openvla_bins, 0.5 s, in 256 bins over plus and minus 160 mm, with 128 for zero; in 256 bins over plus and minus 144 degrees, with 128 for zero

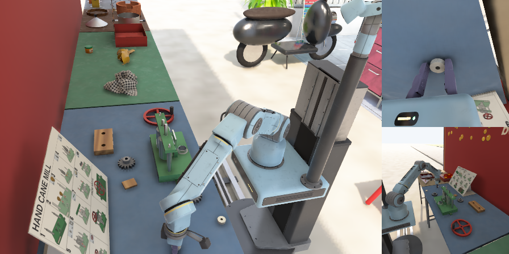R -48 375 926, -6 82 56, -18 54 -82, 33. Base. Camera 1650, 5 -82 -57

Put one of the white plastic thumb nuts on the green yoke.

128 128 128 128 128 128 58 128 128 128
